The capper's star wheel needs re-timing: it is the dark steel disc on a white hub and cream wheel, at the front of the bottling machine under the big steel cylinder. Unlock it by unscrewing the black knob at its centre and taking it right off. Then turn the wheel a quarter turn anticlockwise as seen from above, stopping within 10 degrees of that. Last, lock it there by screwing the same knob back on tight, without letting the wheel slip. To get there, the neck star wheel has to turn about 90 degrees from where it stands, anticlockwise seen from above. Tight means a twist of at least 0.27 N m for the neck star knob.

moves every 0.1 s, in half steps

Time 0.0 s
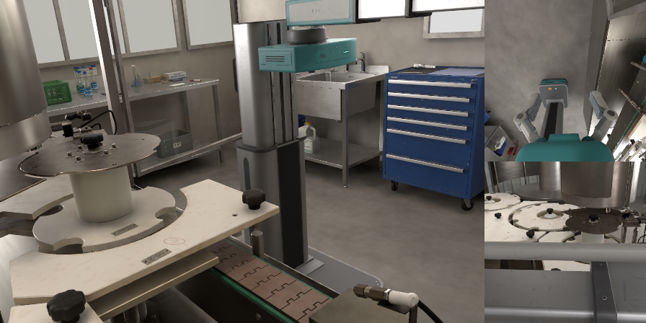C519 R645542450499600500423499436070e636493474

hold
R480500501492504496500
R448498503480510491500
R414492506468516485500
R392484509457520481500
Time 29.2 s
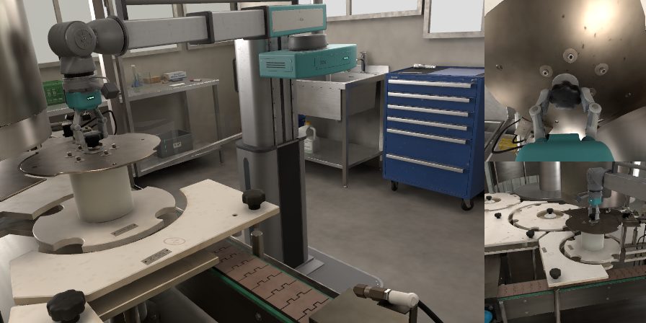C519 R414547459500600500445500416045e430498478

R496502502500512500500
R498500502500544500500
R502498502500576500500
R502498500500592500500
R500500498502594500500
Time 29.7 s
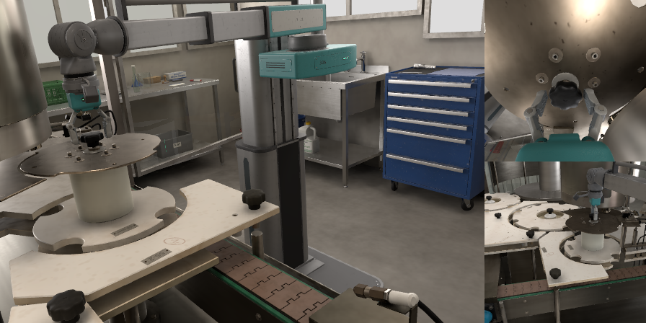C519 R414547459500600500411500454055e430498479

R500500500502594498500
R500498500500594500500
R500500500500594500500
R500500500500594500500
R500500500500594500500
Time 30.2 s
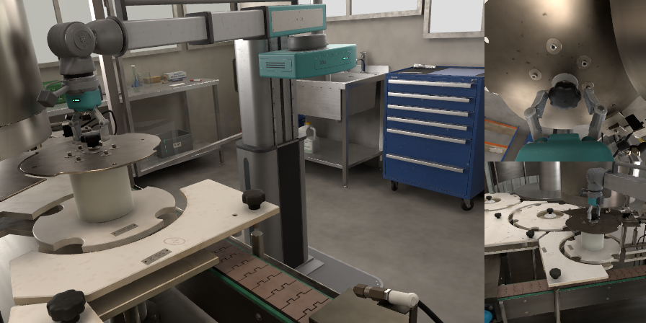C519 R414547459500600500408500540055e429498478

R500500500500594500500
R500500500500594500500
R500500500500594500500
R500500500500594498500
R500500500500594498500
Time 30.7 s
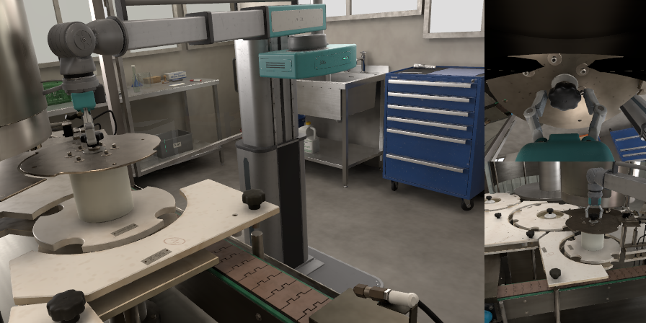C519 R414547459500600500475500597055e429498479

R500500500502594500500
R500500500502594500500
R500500500500594500500
R500500500500594500500
R500500500500594500500
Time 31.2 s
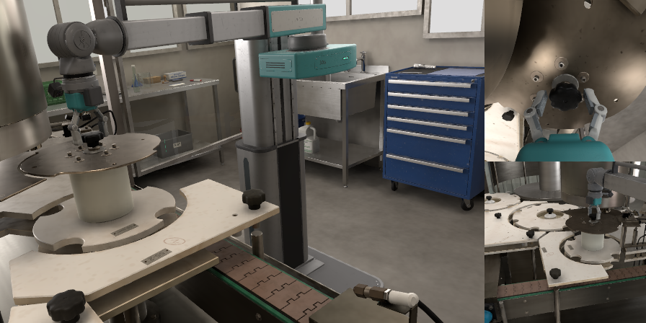C519 R414547459500600500560500580055e429498478

R500500500500594500500
R500500500500594500500
R500500500500596500500
R500500500500594500500
R502500500502590500482
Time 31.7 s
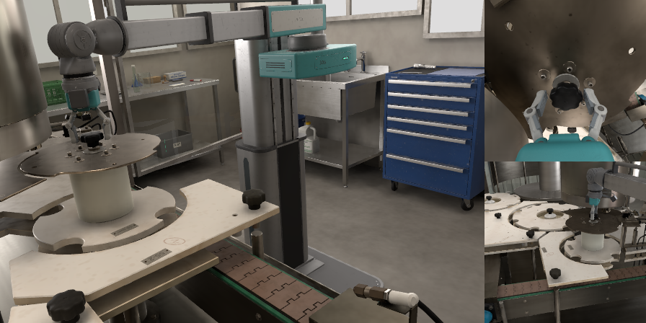C519 R414547459500600500600500504055e429498479

R502500500500566498500
R500500500500528500500
R498500502500478500500
R498500500500432500500
R498500502500408500500
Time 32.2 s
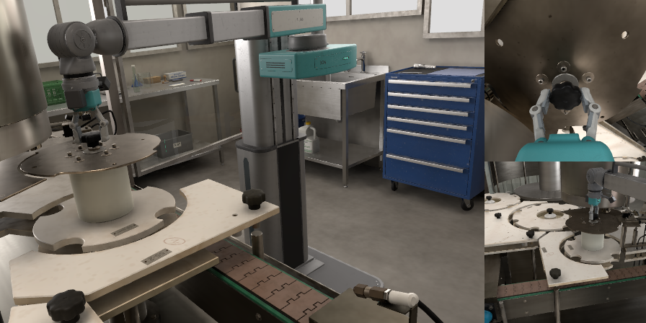C519 R414547459500600500599500489044e429498478

R498500502500404500500
R498500502500402500490
R498500502498404500500
R500500502498404500500
R500500502498404500500
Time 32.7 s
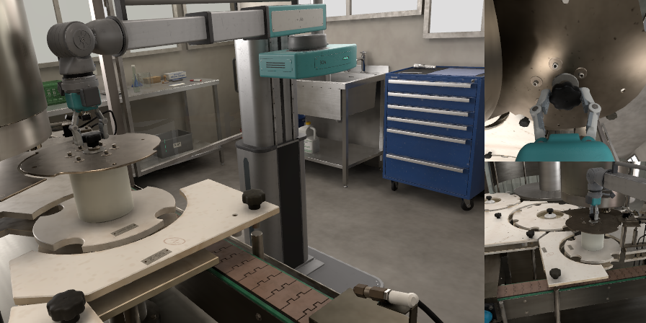C519 R414547459500600500570500572044e429498478

R500500502498404500500
R498500502498402502500
R498500502498402502500
R498500502498404500500
R498500502498404500500
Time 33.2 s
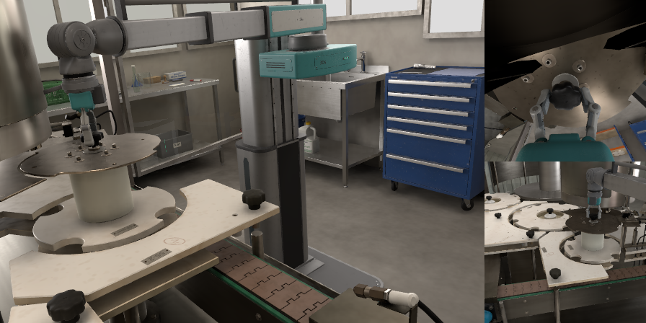C519 R414547459500600500486500599044e429498478

R498500502498404500500
R498500502498404500500
R498500502498402500500
R498500502498404500500
R498500502498404500500
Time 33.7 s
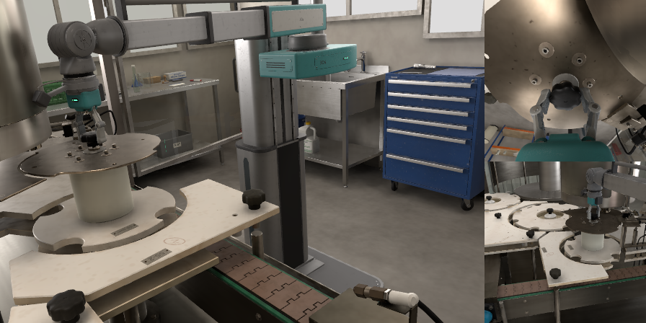C519 R414547459500600500409500541044e430498478

R498500502498404500500
R498500502500402500500
R498500502500404500500
R498500502500404500500
R498500502500404500500
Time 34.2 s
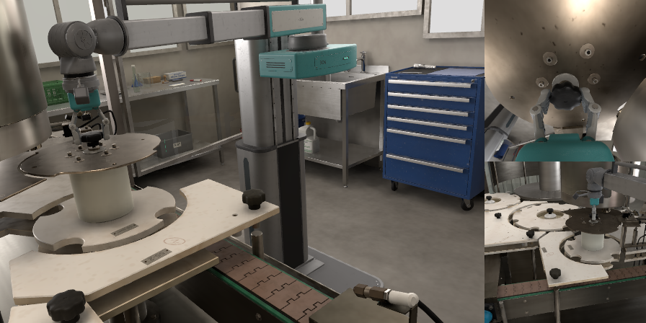C519 R414547459500600500412500453044e430498478

R498500502500404500500
R498502502500428500500
R498502502500468500500
hold
hold
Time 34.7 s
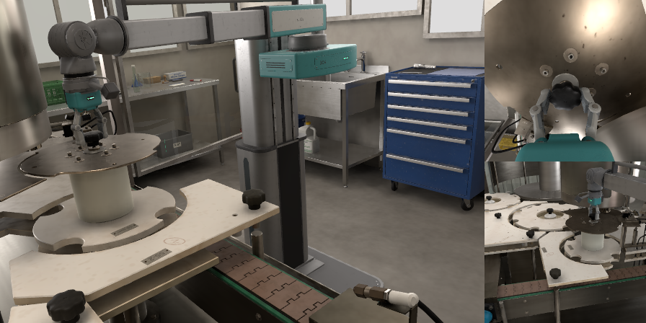C519 R414547459500600500445500416044e430498478

R498502498
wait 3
R498502500500504500511
R498502502500514500500
R498500502500544500500
R500498502500576500500
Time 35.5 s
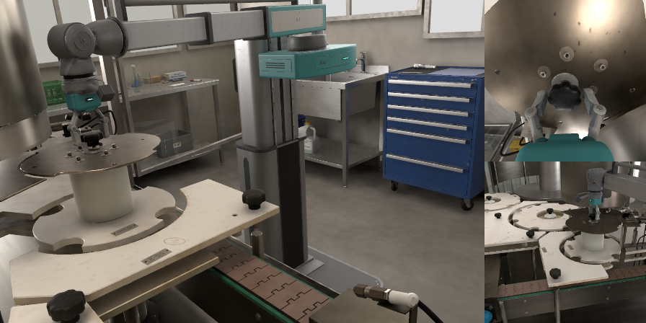C519 R414547459500600500433500426055e430499479

R500498500500592500500
R500500498500594498500
R500500498500594498500
R500498500500594500500
R500500500500594500500
